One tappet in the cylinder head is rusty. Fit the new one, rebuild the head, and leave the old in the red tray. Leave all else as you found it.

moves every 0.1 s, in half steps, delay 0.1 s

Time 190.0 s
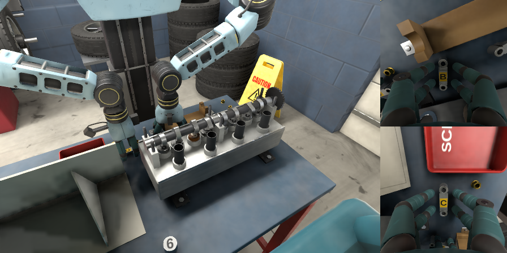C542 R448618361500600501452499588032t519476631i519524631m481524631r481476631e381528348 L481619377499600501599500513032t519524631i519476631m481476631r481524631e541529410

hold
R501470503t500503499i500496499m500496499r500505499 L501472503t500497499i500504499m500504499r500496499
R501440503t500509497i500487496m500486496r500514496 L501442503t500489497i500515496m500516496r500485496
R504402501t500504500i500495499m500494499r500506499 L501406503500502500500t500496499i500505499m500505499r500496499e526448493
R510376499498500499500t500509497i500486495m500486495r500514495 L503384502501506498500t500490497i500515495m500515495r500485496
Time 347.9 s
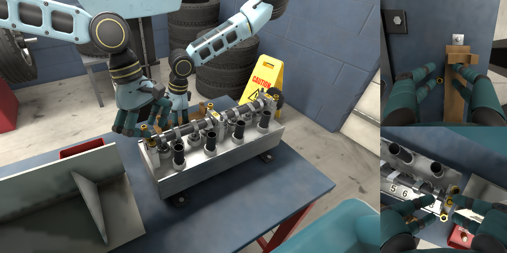C542 R474580339523596482439500421026t519479609i519521609m481521609r481479609e390502340 L482616389485599492452500588027t519522631i519478631m481478631r481524632e552525417

L501468503r500498499
L501474503
L499482502
hold
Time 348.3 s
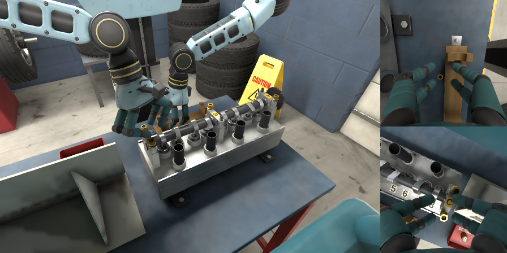C542 R474580339523596482439500421026t519479609i519521609m481521609r481479609e390502340 L482612389485598492452500588027t519522631i519478631m481478631r481522631e554522417

hold
hold
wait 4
L503500499500480500500t500499500i500503499m500501500r500499500
L506500499501456498500t500495499i500508498m500507499r500494499
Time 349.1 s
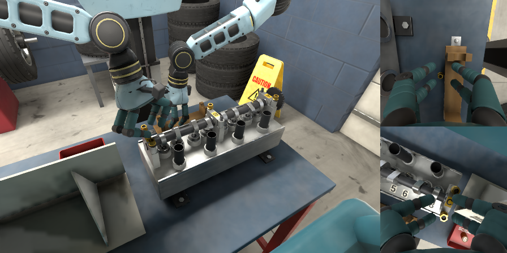C542 R474580339523596482439500421026t519479609i519521609m481521609r481479609e390502340 L482611389485599492452500588027t519522631i519478631m481478631r481522631e554522417

L511500498502426497500t500497500i500503500m500503500r500497500
L514500497502406497500t500497499i500505499m500505499r500496499e500528514
L515502496504390498500t500500501i500498500m500500501r500500501
L516502494504380498500i500498500
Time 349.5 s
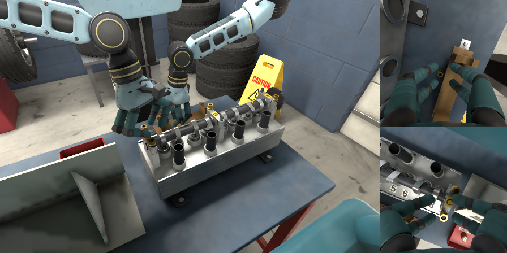C542 R474580339523596482439500421026t519479609i519521609m481521609r481479609e390502340 L484611389489599489426499567019t519518631i519483631m481482631r481519631e554525419

L517502492506376499500i500498501
L517502492506376499500m500499500
L517502492506382499500
L514502493506390499500t500500499
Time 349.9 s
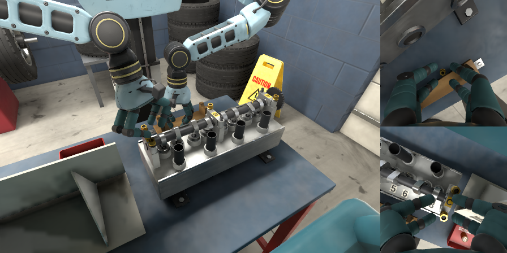C542 R474580339523596482439500421026t519479609i519521609m481521609r481479609e390502340 L486612387498599488400499505021t519519632i519481631m481481632r481519631e553531422

L513502495504406501500
L509504497503426499500
L506510499500454500500
L502520501
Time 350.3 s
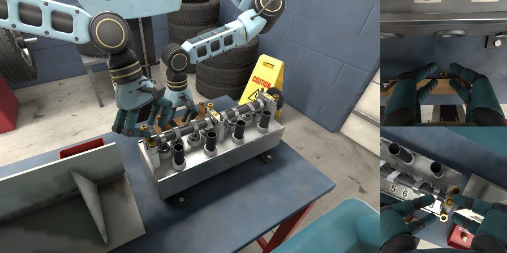C542 R474580339523596482439500421026t519479609i519521609m481521609r481479609e390502340 L489612386504600492411500455021t519519631i519481631m481481631r481519631e552537425

L502526501500492500500
L501530503
L501528503
L499526502
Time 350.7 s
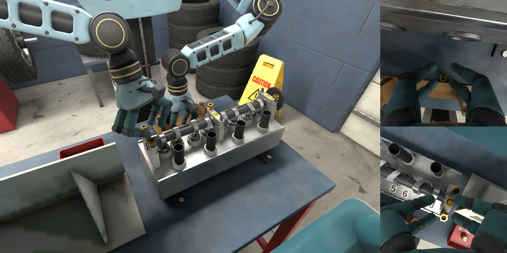C542 R474580339523596482439500421026t519479609i519521609m481521609r481479609e390502340 L489616386505600493418500442021t519519631i519481631m481481631r481519631e550539425

hold
hold
L501502503
hold
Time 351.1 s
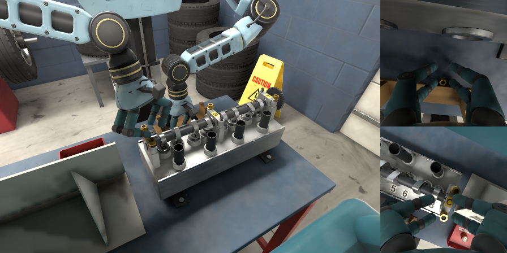C542 R474580339523596482439500421026t519479609i519521609m481521609r481479609e390502340 L489619386505600493418500443021t519519631i519481631m481481631r481519631e549540425

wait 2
Lt500496501i500506500m500505500r500494500
hold
Lt500495500m500505500r500494500
Lt500494500i500505500m500505500r500495500
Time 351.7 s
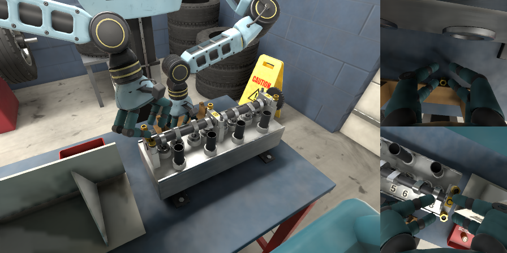C542 R474580339523596482439500421026t519479609i519521609m481521609r481479609e390502340 L489619386505600493418500443015t519516632i519485631m481484631r481515632e549540426

Lt500497499i500503499m500503499r500497499
Lt500496498i500507497m500507497r500492496
Lt500494497i500510495m500512495r500487494
Lt500494497i500510495m500513494r500487494
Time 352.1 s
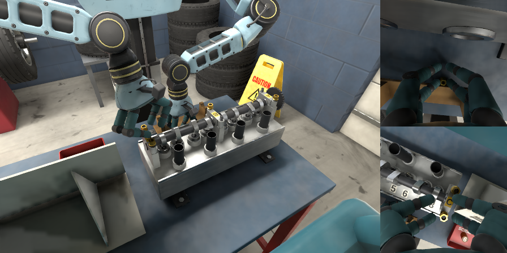C542 R474580339523596482439500421026t519479609i519521609m481521609r481479609e390502340 L489619386505600493418500443006t519511631i519489631m481486632r481513632e549540426

Lm500512495
L503500499t500500499i500501500m500508497r500492497
L507500497t500503501i500497502m500503499r500497499
L509500494
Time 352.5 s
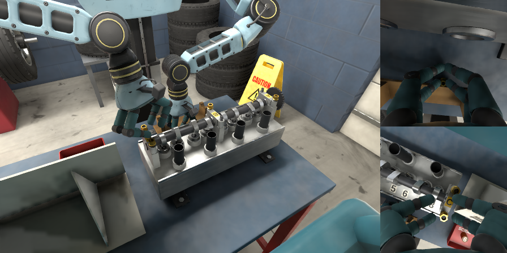C542 R474580339523596482439500421026t519479609i519521609m481521609r481479609e390502340 L489619386505600493418500443000t519508629i519495628m481487631r481512631e549540426

L510498492t500500501i500499500m500506498r500494498
L510498492t500496499i500505498m500511496r500489496
L511498495t500495498i500507497m500513495r500488495
L511498495i500506497r500488495
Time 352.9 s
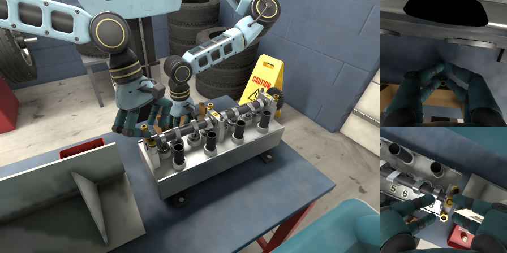C542 R474580339523596482439500421026t519479609i519521609m481521609r481479609e390502340 L491619384505600493418500443000t519509630i519494629m481486631r481512631e550540426

L511498495t500500499i500501499m500508497r500492497
Lt500503501i500497501m500503499r500497499
hold
L500500500t500500501i500499501m500506498r500494498
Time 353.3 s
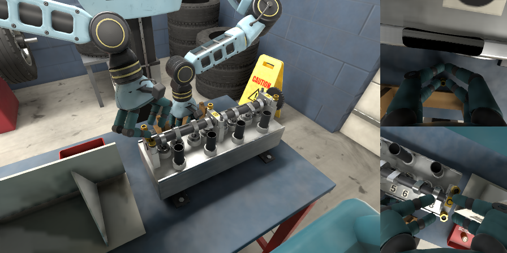C542 R474580339523596482439500421026t519479609i519521609m481521609r481479609e390502340 L493619383505600493418500443000t519509629i519494628m481486631r481512631e551539426

Lt500496499i500505498m500511496r500489496
Lt500495498i500507497m500513495r500488495
hold
Lt500501500i500500499m500507497r500493497
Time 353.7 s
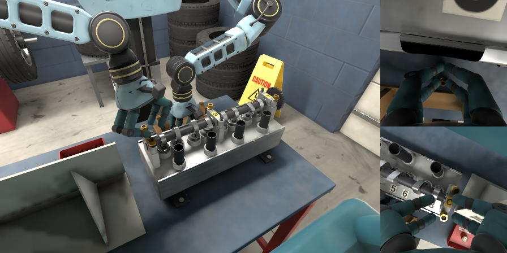C542 R474580339523596482439500421026t519479609i519521609m481521609r481479609e390502340 L493619383505600493418500443000t519508629i519495628m481487631r481511631e551539426

Li500499500m500506497r500494497
Lt500505501i500494502m500501499r500499499
Lt500508502i500489503m500497500r500505500
Lt500509501i500488502m500495500r500507500
Lt500506501
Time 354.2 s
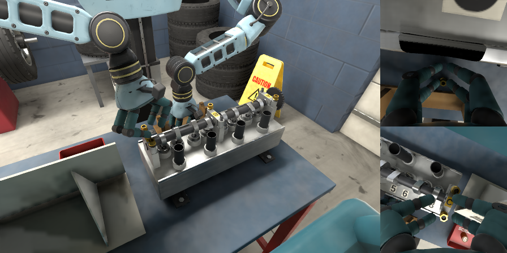C542 R474580339523596482439500421026t519479609i519521609m481521609r481479609e390502340 L493619383505600493418500443006t519513630i519490630m481485631r481513631e551539426

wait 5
L501498503
hold
L501496503
hold
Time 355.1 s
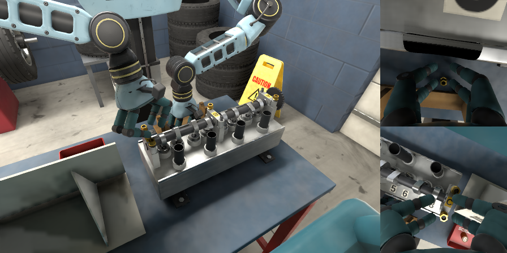C542 R474580339523596482439500421026t519479609i519521609m481521609r481479609e390502340 L493619383505600493418500443021t519518631i519481631m481481631r481519631e551539426

L499492502
L499486502
L499480502
L501476503
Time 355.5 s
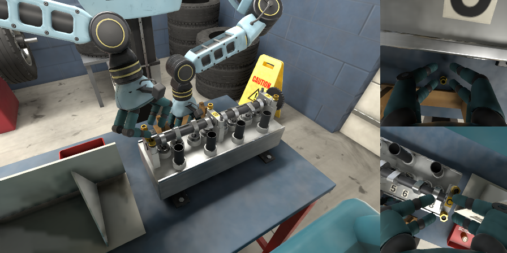C542 R474580339523596482439500421026t519479609i519521609m481521609r481479609e390502340 L493618383505600493418500443021t519518631i519481631m481481631r481519631e551539426

L501478503
L501484503
hold
hold
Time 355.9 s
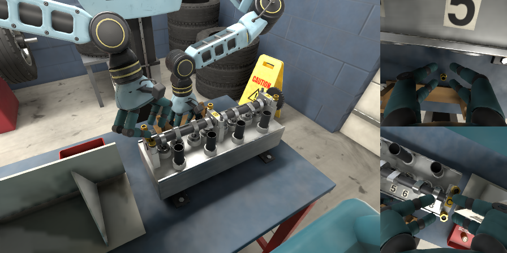C542 R474580339523596482439500421026t519479609i519521609m481521609r481479609e390502340 L493615383505600493418500443021t519518631i519481631m481481631r481519631e552537426

hold
L499498502
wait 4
L502470501t500498500i500502500m500502500r500498500
L503438502t500495498i500507498m500507498r500493498
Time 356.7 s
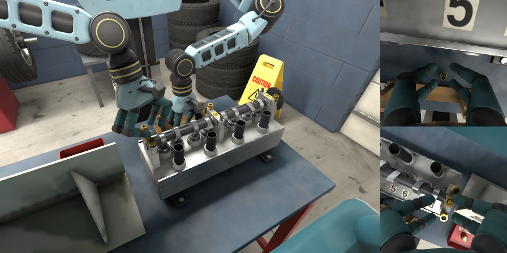C542 R474580339523596482439500421026t519479609i519521609m481521609r481479609e390502340 L493614383505600493418500443021t519518631i519481631m481481631r481519631e552537426

L513408509498496499500t500498500i500501500m500502500r500498500
L529400517498492499500t500496498i500506498m500506498r500494498
L561418534498484499500t500502501i500498501m500498501r500502501
L591446547498476499500
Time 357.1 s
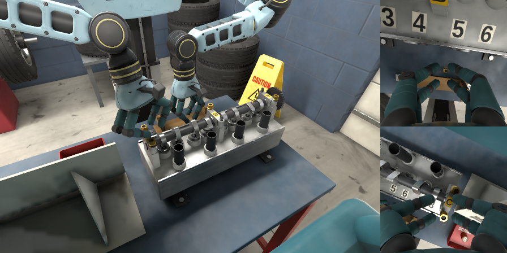C542 R474580339523596482439500421026t519479609i519521609m481521609r481479609e390502340 L495600384505600492420499440012t519514630i519486630m481486630r481514630e556533426

L611472558498470496500
L619484563498468496500
L621488564498468496500
L622488563498468496500e545448619
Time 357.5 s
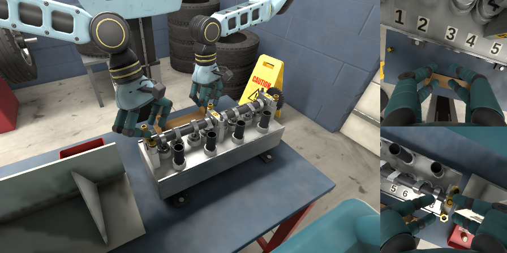C542 R474580339523596482439500421026t519479609i519521609m481521609r481479609e390502340 L513595393508599491430499429017t519517631i519484631m481484631r481517631e567526441

L622488563499468494500
L621490564499468494500
L621492564499468494500
L617498562499468494500
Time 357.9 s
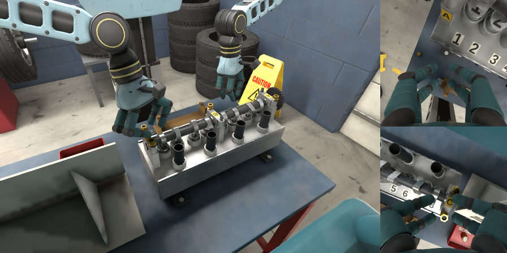C542 R474580339523596482439500421026t519479609i519521609m481521609r481479609e390502340 L533593403511599492444499417017t519517631i519483631m481483631r481517631e574518461

L605526556499468494500
L587560546499472494500
L559588530499480494500
L532600517499488497500
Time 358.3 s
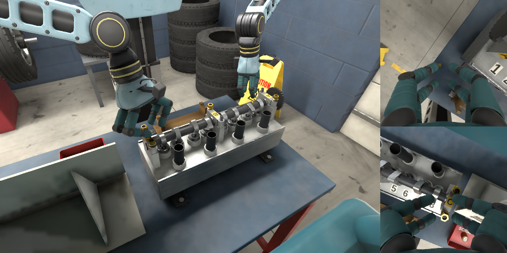C542 R474579339523596482439500421026t519479609i519521609m481521609r481479609e390502340 L550599412515599493459500409017t519517631i519483631m481483631r481517631e573512477

L512588508
L499566504
L496540502
L496522502
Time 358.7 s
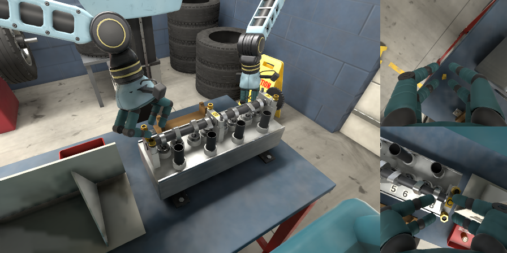C542 R475580339523596482439500421026t519479609i519521609m481521609r481479609e390502340 L553612413516599494462500407017t519517631i519483631m481483631r481517631e573517475

hold
hold
hold
hold
hold
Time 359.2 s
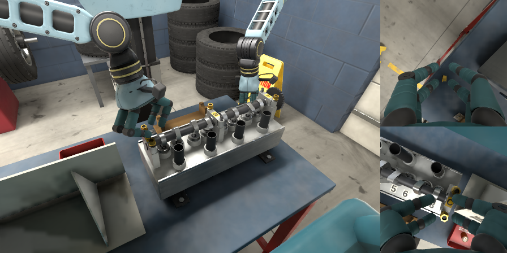C542 R474580339523596482439500421026t519479609i519521609m481521609r481479609e390502340 L553615413516599493462500407017t519517631i519483631m481483631r481517631e573518474

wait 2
L498506499500504500500
L498512496500506500500
L497516498
L498516499
L499514502
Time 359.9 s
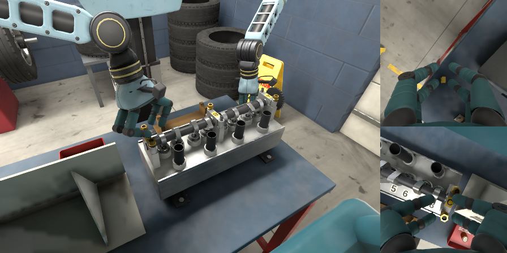C542 R474580339523596482439500421026t519479609i519521609m481521609r481479609e390502340 L552617413515599493460500408017t519517631i519483631m481483631r481517631e573519473

L499512502
L499508502
L499506502
L499504502
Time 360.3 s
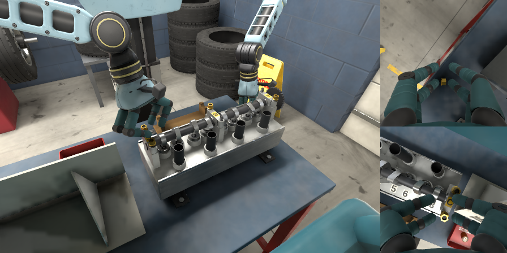C542 R474580339523596482439500421026t519479609i519521609m481521609r481479609e390502340 L553619413515599493460500408017t519517631i519483631m481483631r481517631e572520472

hold
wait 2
Lt500495500i500504500m500504500r500496500
hold
Lt500495500i500504500m500504500r500496500
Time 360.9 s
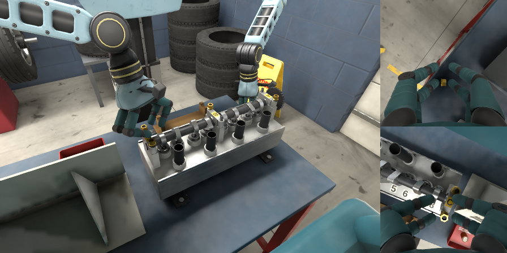C542 R474580339523596482439500421026t519479609i519521609m481521609r481479609e390502340 L553619413516599493460500408016t519516631i519484631m481484631r481516631e572520472

Lt500496500i500504500m500504500r500496500
Lt500498499i500502499m500502499r500498499
Lt500495498i500507498m500507498r500493498
Lt500493497i500510496m500511496r500489496
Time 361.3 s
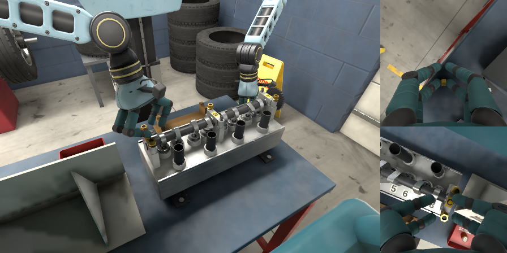C542 R474580339523596482439500421026t519479609i519521609m481521609r481479609e390502340 L553619413515599493460500408005t519510631i519488631m481488631r481512631e572520472

Lt500493497i500510496m500512495r500488495
Lt500496498
Lt500501501i500499501m500503499r500497499
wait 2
Lt500498499i500502499m500505498r500495498
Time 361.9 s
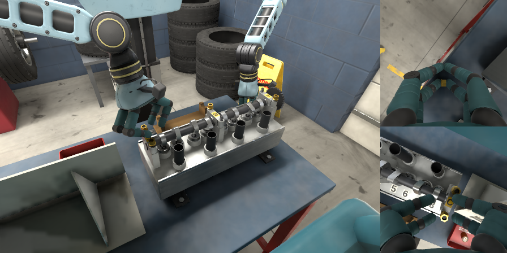C542 R474580339523596482439500421026t519479609i519521609m481521609r481479609e390502340 L553619413516599493460500408000t519506630i519493629m481490630r481510630e572520472

Lt500495498i500507497m500510496r500490496
L497498501t500495497i500508496m500511495r500489495
L497490501t500498499i500504498m500507497r500493497
L497482501t500504502i500497502m500500501r500500501
L499476502
L499474502m500501501r500499501
L499478502
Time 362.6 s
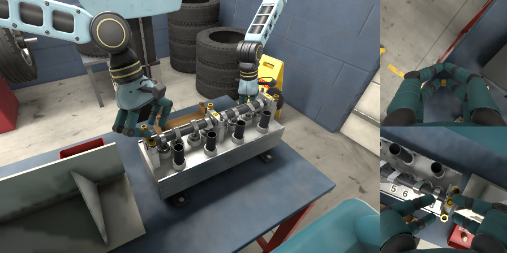C542 R474580339523596482439500421026t519479609i519521609m481521609r481479609e390502340 L553617413516599493460500408001t519509631i519492630m481489631r481511631e573519472

L499484502
Lm500503500r500497500
Lm500503499r500497499
hold
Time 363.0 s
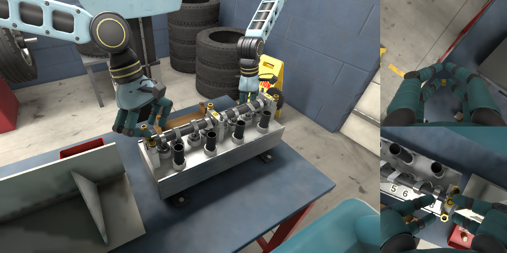C542 R474580339523596482439500421026t519479609i519521609m481521609r481479609e390502340 L553614413516599493460500408002t519510631i519491631m481489632r481511632e573518474

hold
Lm500504498r500497498
Lr500496498
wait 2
L499470502
L497442501500502500500m500504498
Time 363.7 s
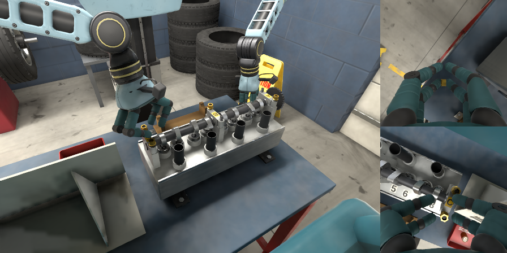C542 R474580339523596482439500421026t519479609i519521609m481521609r481479609e390502340 L553614413515599493460500408002t519510631i519491631m481490632r481511631e573518474

L488422497500512500500r500495498
L473420494500528500500
L448442487501554498500m500505498e505484496
L424470480501578498500r500495498
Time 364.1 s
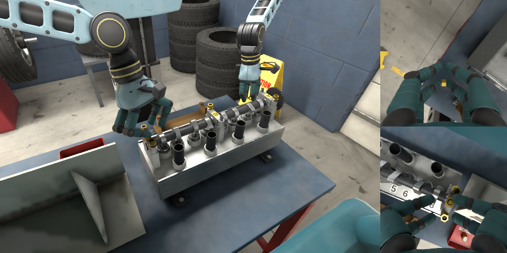C542 R474580339523596482439500421026t519479609i519521609m481521609r481479609e390502340 L550602412515599491452499412003t519510631i519491631m481489631r481510631e573514477

L407492476500594500500
L401502475500600500500
L400504473500604500500
L400504473500604500500m500506498r500494498
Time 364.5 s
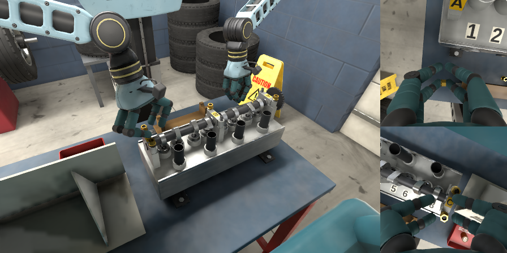C542 R474580339523596482439500421026t519479609i519521609m481521609r481479609e390502340 L536601408509598485415500447003t519510631i519491631m481489631r481510631e574515472

L400504473500604500500e498522428
L401504472499604502500
L401506472499604502500
L402508473502604501500
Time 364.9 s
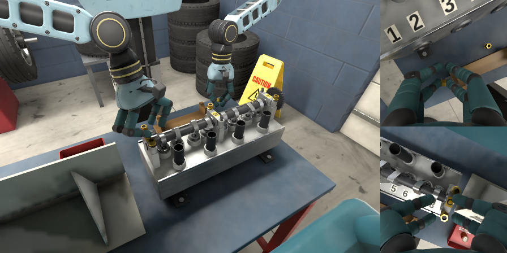C542 R474580339523596482439500421026t519479609i519521609m481521609r481479609e390502340 L520601403500598483400500504003t519510631i519491631m481490631r481510631e573519461

L404516474500606500500
L406526475500606500500m500507498
L415542476499604502500
L425552479499596502500r500493498e461516411
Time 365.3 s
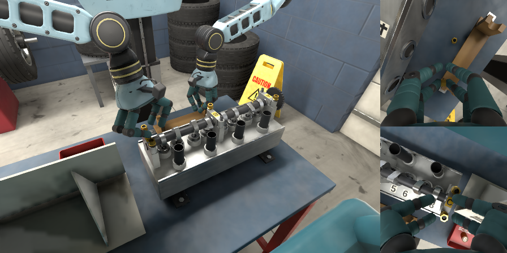C542 R474580339523596482439500421026t519479609i519521609m481521609r481479609e390502340 L504605398490599486420500560003t519510631i519491631m481490631r481510631e570523447

L445550485499574502500
L467542492500548500500
L483528496500524500500m500507497r500493497
L493518500500512500500
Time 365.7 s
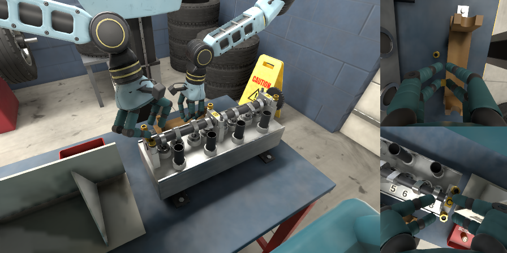C542 R474580339523596482439500421026t519479609i519521609m481521609r481479609e390502340 L495613396485599491449500586003t519510631i519491631m481490632r481510632e564526434

hold
hold
L499500502
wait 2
Lr500492497
Lm500507496r500492496
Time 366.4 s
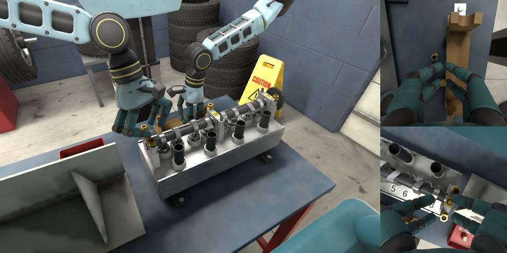C542 R474580339523596482439500421026t519479609i519521609m481521609r481479609e390502340 L495614396485599492452500588003t519510631i519491631m481490631r481510631e563527433

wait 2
Lm500508497
L499502502
L498506503
L497508505
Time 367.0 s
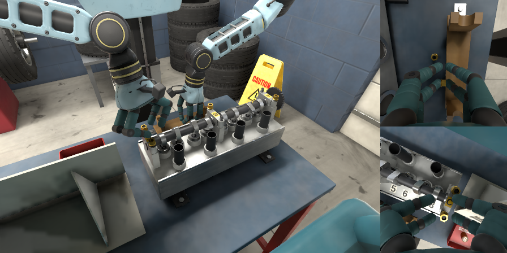C542 R474580339523596482439500421026t519479609i519521609m481521609r481479609e390502340 L495615396485599492452500588003t519510631i519491631m481490631r481510631e563527433

L499510504m500509497
L501510503
L499508502r500493497
L499506502
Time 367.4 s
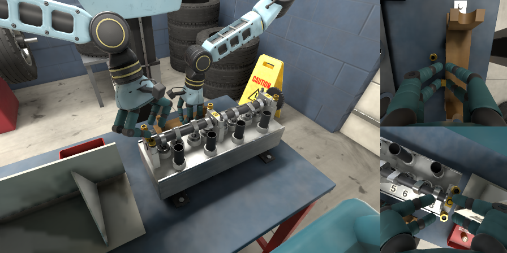C542 R474580339523596482439500421026t519479609i519521609m481521609r481479609e390502340 L495616396485599492452500588003t519510631i519491631m481490631r481510631e563528433

L499504502
Lm500509497
hold
Lr500492498
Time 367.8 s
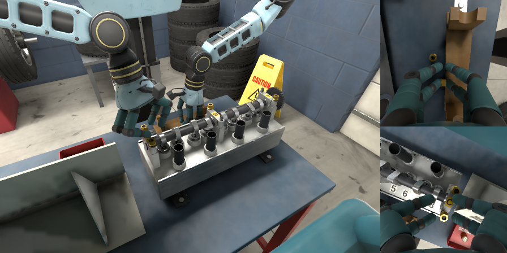C542 R474580339523596482439500421026t519479609i519521609m481521609r481479609e390502340 L494617396485599492452500588003t519510631i519491631m481490631r481510631e562528433

hold
hold
Lt500512500i500488500m500496497r500505498
L499502502i500487500m500493497r500508498
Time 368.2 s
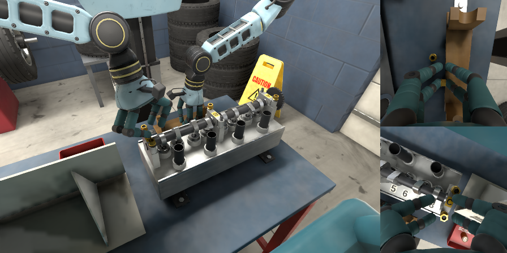C542 R474580339523596482439500421026t519479609i519521609m481521609r481479609e390502340 L494617396485599492452500588003t519510631i519491631m481490632r481510631e562528433

Lm500492497r500510498
Lm500491500r500509500
Lm500493502r500506501
hold
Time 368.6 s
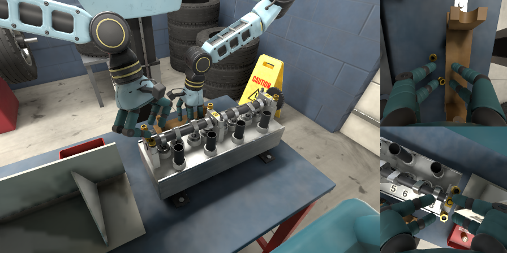C542 R474580339523596482439500421026t519479609i519521609m481521609r481479609e390502340 L494617396485599492452500588027t519522631i519478631m481481629r481520630e562528433

hold
Lr500502501
hold
Lr500502502
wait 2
Lr500503501
L499500502
L499494502
L499486502r500504501
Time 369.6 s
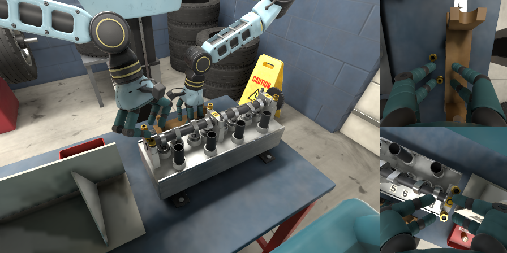C542 R474580339523596482439500421026t519479609i519521609m481521609r481479609e390502340 L494617396485599492452500588027t519522631i519478631m481478631r481521631e562528433

L501476503r500502500
L501470503r500500499
L501470503r500499499
L499476502
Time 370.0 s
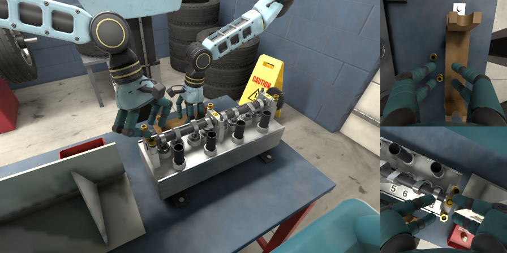C542 R474580339523596482439500421026t519479609i519521609m481521609r481479609e390502340 L495614396485599492452500588027t519522631i519478631m481478631r481523632e563527433

Lr500499500
hold
hold
L499498502
